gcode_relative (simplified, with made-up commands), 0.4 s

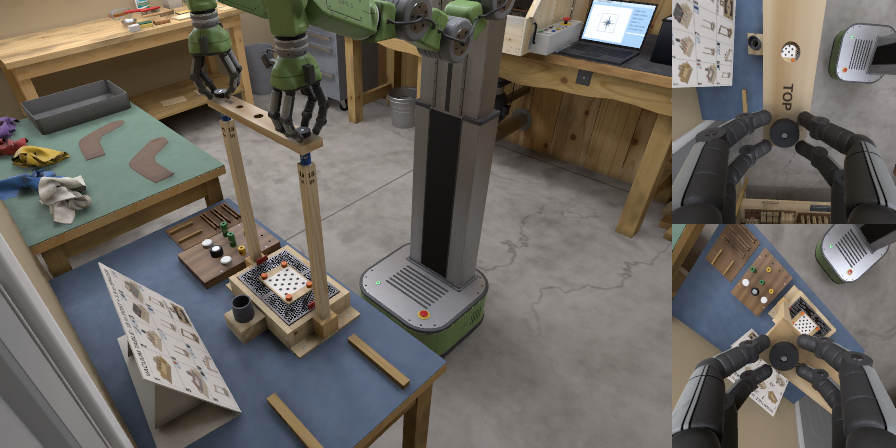R 682 -117 1265, 0 0 -100, -72 69 0, 27, tips 19 -22 147, 18 22 147, -18 21 147, -18 -21 147. L 681 208 1265, 0 0 -100, -100 -5 0, 26, tips 18 21 146, 18 -21 146, -18 -21 147, -18 21 146. Base. Camera 1172 916 1663, -50 -63 -60, -75 65 -6

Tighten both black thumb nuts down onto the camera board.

T1 G91 G1 X0.1 Y-0.5 Z-0.1 A0.0 B0.1 C50.1 S26.8
T2 G91 G1 X0.1 Y0.1 Z-0.4 A0.1 B0.2 C50.0 S26.9
